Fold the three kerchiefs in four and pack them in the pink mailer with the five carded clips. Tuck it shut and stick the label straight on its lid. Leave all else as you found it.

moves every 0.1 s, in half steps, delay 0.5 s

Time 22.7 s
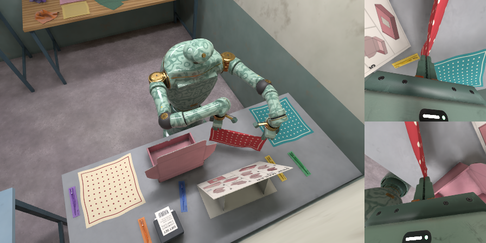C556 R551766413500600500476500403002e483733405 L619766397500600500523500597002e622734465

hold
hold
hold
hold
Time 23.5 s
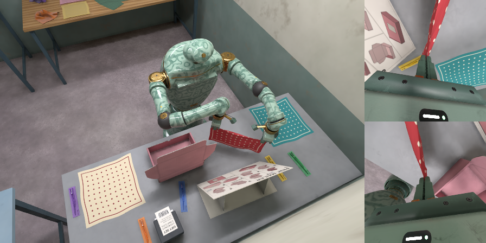C556 R550766414500600500472500404002e483732405 L618766394500600500528500596002e618734463

hold
hold
hold
hold
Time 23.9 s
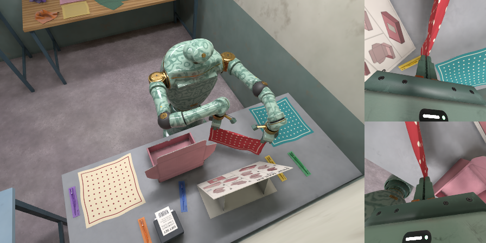C556 R550766414500600500472500404002e483732405 L618766394500600500528500596002e618734463

hold
hold
R502510486 L502508486
R503520476 L503518476
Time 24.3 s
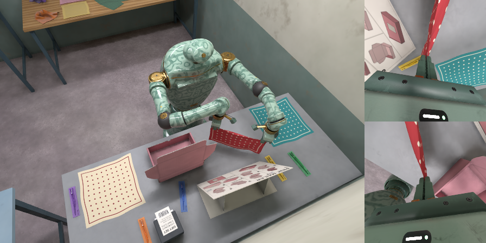C556 R550766414500600500472500404002e483732405 L618766394500600500528500596002e618734463

R503524480 L502524481498502501500
R503522496497500499500 L502524495
R505518513496500500500 L506520511496500502500
R505518522495500503500 L507518521496500502500
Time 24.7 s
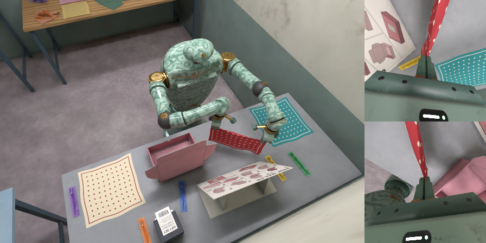C556 R551767413500600500472500404002e483732405 L618767393500600500528500596002e616734462

R508518528495500503500 L508518529495500503500
R509518531 L508518532495500503500
R509518531496500500500 L508518532496500502500
R508520528494500501500 L508520528496500502500
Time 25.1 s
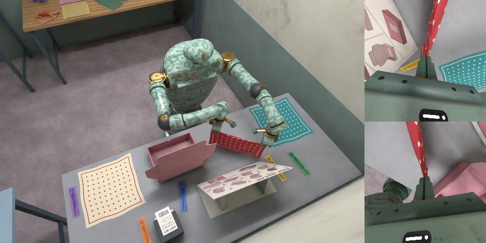C556 R551771411500600499472499404002e483735405 L618771391500600499528501596002e614736460

R507522526494500501500 L507524526495500503500
R507524526495500503500 L507524526495500503500
R507524526495500503500e516500505 L507524526494500501500
R507524526494500501500e513500504 L507524526494500501500
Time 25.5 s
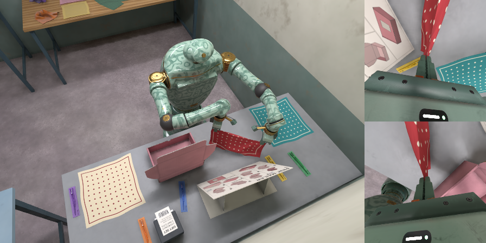C556 R553776417498600495472495404002e486737406 L620776397499600495528505596002e626743469

R507524526494500501500 L507524526493500504500
R507526526494500501500 L508526525493500504500
R506526524494500501500 L508526525495500503500
R505526527494500501500 L507526526494500501500
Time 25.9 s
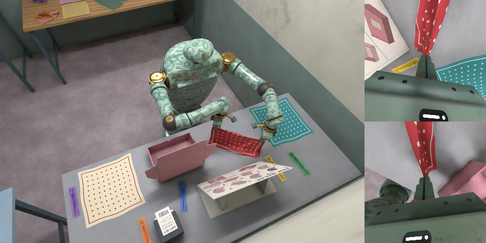C556 R555781422497600491472490404002e489739407 L622781403498600491528510596002e633749475

R506524524492500502500e520496508 L506526524494500501500
R506524524493500504500e522492509 L507526523495500503500
R506524524495500503500 L507522523493500504500
R506524524494500501500 L506522524492500502500
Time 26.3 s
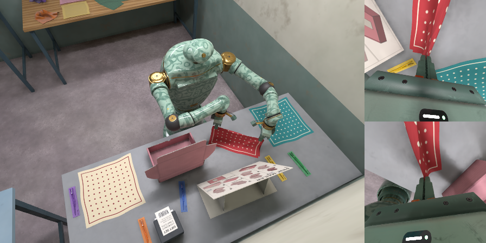C556 R556786427496599487472486405002e492740408 L623786407496599486528514595002e637754481

R506522524492500502500 L506522524492500502500
R506522524492500502500e524500512 L506524524495502503500
R507524523494500501500e524494512 L507524523495500503500
R506524524494500501500 L507524523494500501500
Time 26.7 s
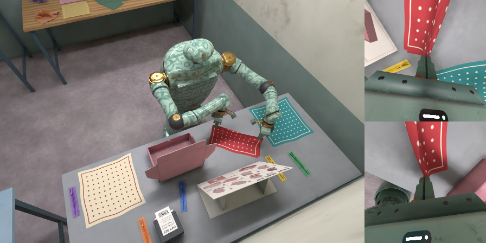C556 R557791432494598482472481406002e496740409 L625791412495598482527519594002e641759488

R505522522494500501500 L507522521492500502500
R505520522492500502500 L506520520492500502500
R506520520492500502500 L506520520493500504500
R505518518492500502500e524496517 L506520520493500504500
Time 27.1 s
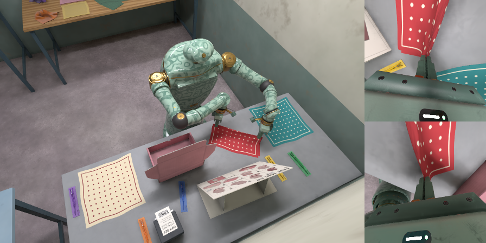C556 R559797437493597476473475407002e503741412 L626797418493597477527524593002e645765498

R505516518e522492516 L505516518494500501500
R504514516496500502500e518494513 L504512516496500500500
R503512514496500502500 L503512514496500500500
R502510512 L504512512
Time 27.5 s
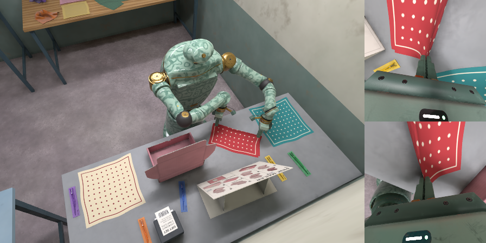C556 R560801442492595471473470408002e508742415 L627801422491595471527530592002e646768506

R502506508498500501500 L502506508498500501500
R499502503
hold
hold
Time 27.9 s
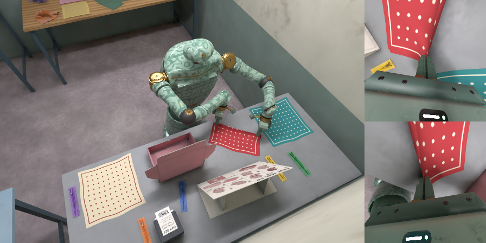C556 R561805445490594468474466410002e512741418 L628804425491594468527533590002e647770512

R501498502500500500512 L500498500500500500512
R499498503500500500526 L501498502500500500527
R500496504 L502496504
R501494506500500500508 L501494506500500500507
R503484510504500498500 L502484508504500498500
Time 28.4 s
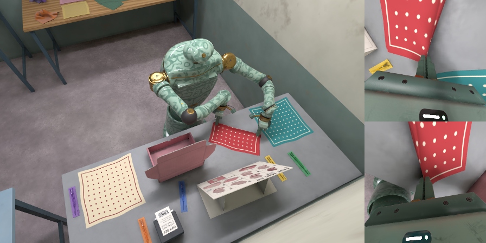C556 R561805446490594467474466410002e513742419 L629805426490594467527534590002e647771513

R504474512505500497506 L504474512506500499506
R503460514508500498500 L505460513508500498500
R504452516510500497504 L504452516510500497504
R504454512510494497500 L503454514511494499500
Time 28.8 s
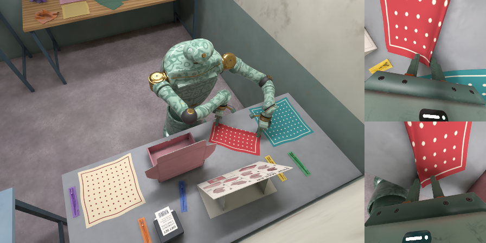C556 R562805446490594467474466410036e513741419 L629805427490594467527534590036e648770514

R502464504511488499500 L499462512512488501500
R501470493512480498500 L496468509512480501500
R502472483512474498505 L493472508513474503505
R501472472511470499500 L490474507511472503500
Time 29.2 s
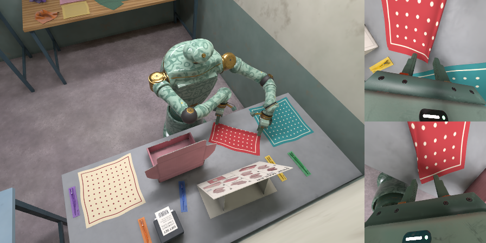C556 R562798449492595471473470408046e513738419 L630798429492595471527530592046e649765512

R504474464511470499500 L490476507511472503500
R503476453512470496500 L488476506511472503500
R501478445512470496504 L485476506513470504504
R500480435511470499500 L482478505513470504500
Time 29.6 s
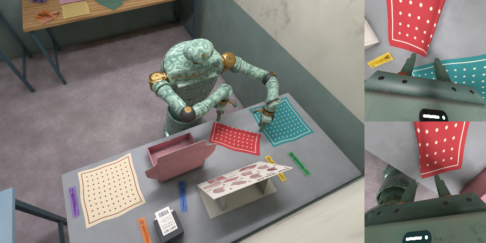C556 R563791449496598479483478404051e508735416 L629791431494597478517522596051e650759509

R503482427511470499503 L479482504511472503503
R503486418511470499500e460502483 L477486503511472503500
R502488411510472497500 L473488500511472503500
R500492403512472498500 L472490499512472505500
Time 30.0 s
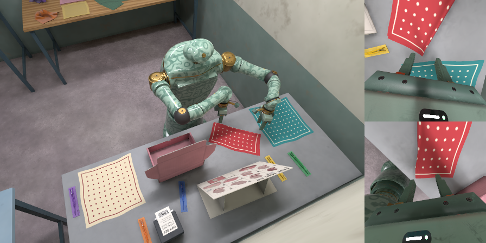C556 R564786442501599486501486401051e502733413 L628786433495599484498516599051e651754507

R497494403511472499500 L473492500511474503500
R498498436505482497500 L482496500508482503500
R500498478501492497503 L493500499503494501503
hold
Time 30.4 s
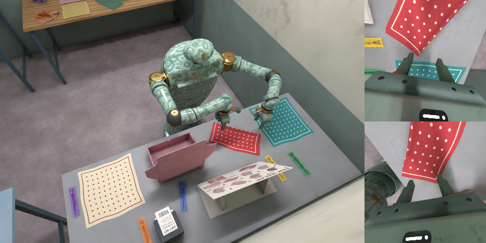C556 R564782425505600496525495403058e492732408 L623782433495600492475507596058e650747502

R499500503498500501500
hold
hold
R501498502
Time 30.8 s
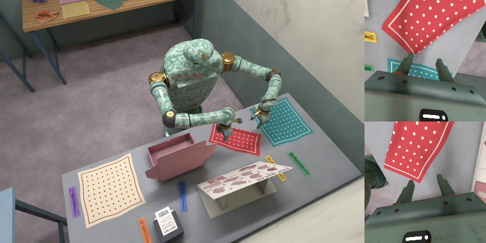C556 R563781409506600503540500408058e489731407 L618781433494600497460500592058e649745499

hold
hold
R514506493502488499500 L484504504498488501500
R530512484504476498503 L471510508499476503503
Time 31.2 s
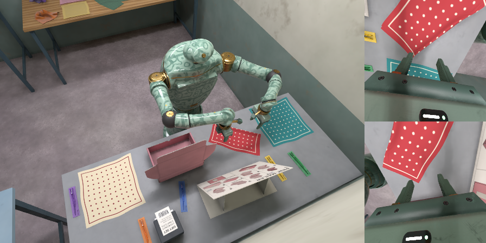C556 R563781409506600503540500408061e488731407 L618781433494600497460500592061e649745499

R536516483504470498500 L464516509497470504500
R535518484501470497500 L465518507497470504500
R533520485501470497500 L467518506497470504500
R532520488503470496503 L467520506499470503503
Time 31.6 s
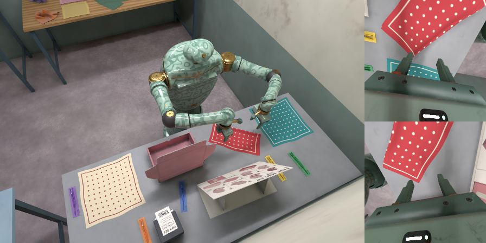C556 R564782408506600503543500410061e489731407 L617782433494600497457500590061e649745499

R531520491503470496500 L471522504499470503500e496514497
R528522492501470497500 L471522501497470504500
R527524495501470497500 L471522501497470504500
R526526498503470496503 L473526500496470502503
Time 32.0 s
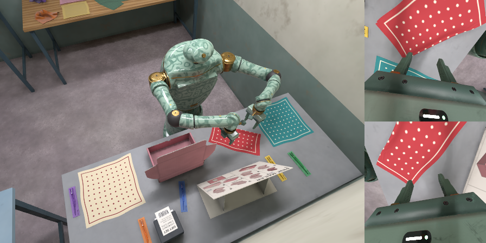C556 R571785405507600506559501419064e495732409 L611785435493600494441501581064e649746500

R525526501503472496500 L474526498496472502500
R524528503503472496500 L476528497497472504500
R523532506503472496500 L476530497497472504500
R523534506504474498500 L478534496496474502500
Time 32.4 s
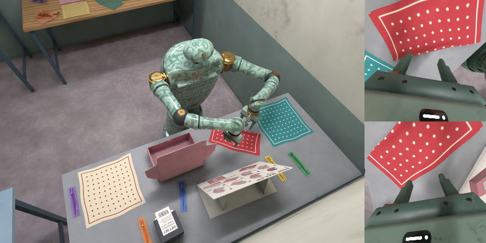C556 R577789403507599509575501434067e502735412 L605789435492599490425500566067e649748499

R519534506504476498500 L481534494496476502500
R513532504502478499500 L485532497496476502500
R505528502501484497500 L492528497498484501500
R502524504 L497526499
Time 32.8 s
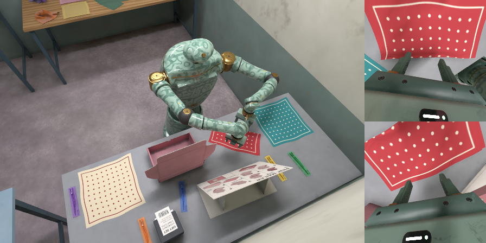C556 R582795403507599513588501452070e509738416 L599795435493599487412500548070e648750498

R500522500500500500500 L500522500
R500518500 L501518502
R500510500 L501510502
hold
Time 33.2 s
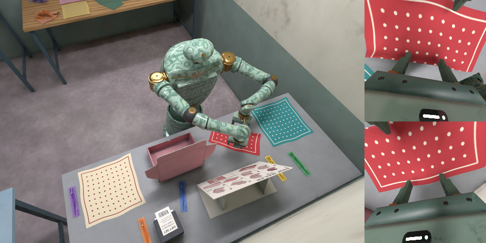C556 R586803404505599516595500468070e516743422 L596803434495598483405500532070e646755496

R500500500
hold
L500500500
R500502500 L500504500
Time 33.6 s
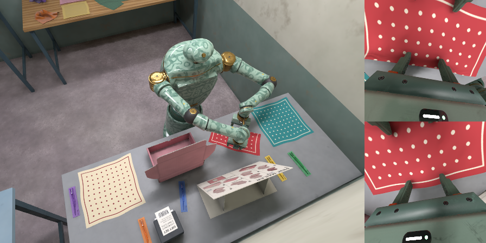C556 R586807404505598517595500469070e517745422 L596807434494598484405500532070e646757497

R500506500 L498508501
hold
hold
R498502501
hold
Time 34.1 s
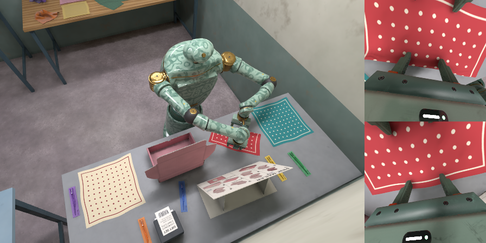C556 R586807404505599516595500468070e517745423 L596807434495598483405500532070e646757497

hold
R501504502 L500504500
R501506502 L500506500
hold
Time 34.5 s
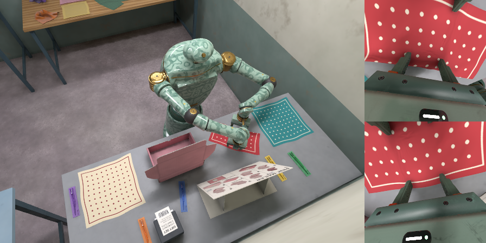C556 R586808404505599516595500468070e517746423 L596808434495598483405500532070e646758497

R500506500
hold
hold
R500506500500500500492 L500506500501500502492
hold
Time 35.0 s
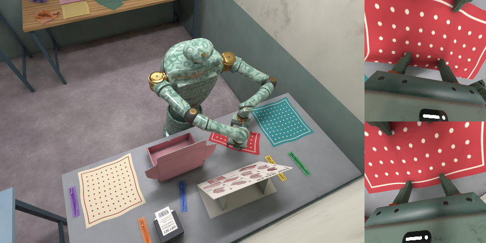C556 R586808404505599516595500468070e517746423 L596808434495598483405501532070e646758497

hold
hold
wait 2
R500506500500500500492 L500506500500500500492
hold
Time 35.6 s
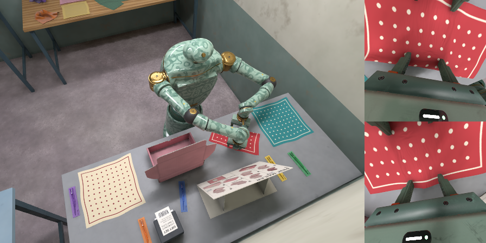C556 R586808404505599516595500468062e517746423 L596808434495598483405500532069e646758497

hold
hold
R500506500500500500492 L500504500501500502492
hold
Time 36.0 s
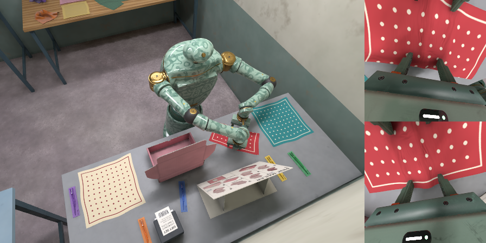C556 R586808404505599516595500468055e517746423 L596808434495598483405501532054e646758497

hold
hold
hold
hold
hold
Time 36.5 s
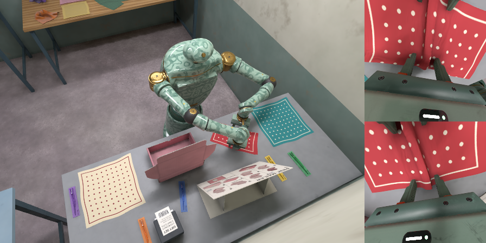C556 R586808404505599516595500468046e517746423 L596808434495598483405500532046e646758497

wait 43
R500504500502500499492 L500504500500500500492
hold
R500504500500500500500
hold
hold
hold
hold
hold
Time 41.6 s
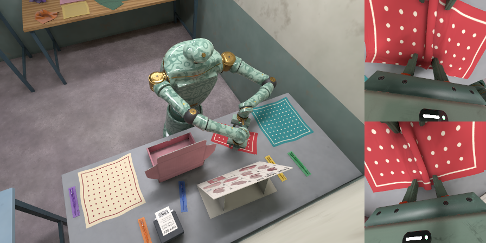C556 R586808404505598517595500468038e517746422 L596808434495598483405501532038e646758497

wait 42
R500504500500500500492 L500504500501500502492
hold
hold
L500504500500500500497
hold
hold
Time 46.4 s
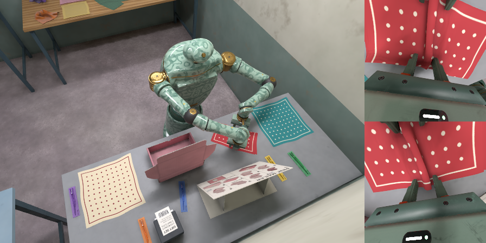C556 R586808404505599516595500468036e517746422 L596808434495598483405501532038e646758497

R500504500500500500492 L500504500500500500494
hold
hold
hold
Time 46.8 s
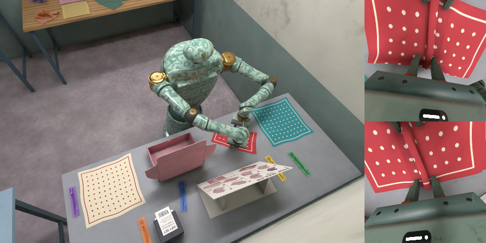C556 R586808404505599516595500468030e517746422 L596808434495598483405500532028e646758497

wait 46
R500504500500498500492 L498504501501500502492
hold
hold
L501504502
R502504499500500500493 L501504502500500500493
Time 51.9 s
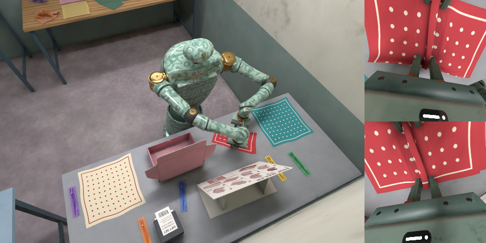C556 R586808404505599516595500468022e517746422 L596808433495598483405501532022e646758497

R502504499500500500493 L500504500500500500493
R500504500500500500494 L500504500502500499495
R499504498500500500494
R499504498500500500494
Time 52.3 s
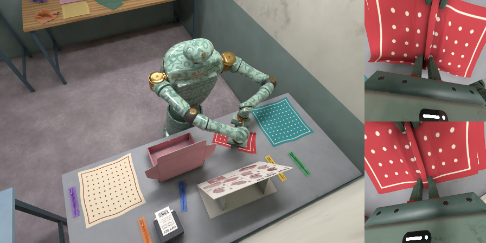C556 R586808404505599516595500469015e517746423 L596808434494598483405500532014e646758497

hold
hold
hold
R499500498 L501498502
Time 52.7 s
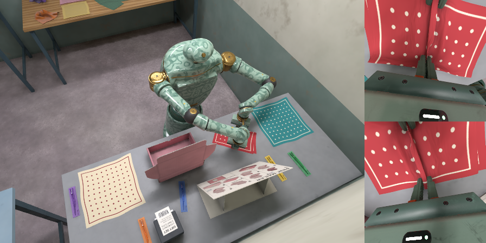C556 R586808404505599516595500469012e517746423 L596808434495598483405500532002e646758497

R499494498 L501494502
R499488498 L500488500
R500482500 L500482500
R500480500 L500478500
R500478500 L501478502
R500476500 L501478502
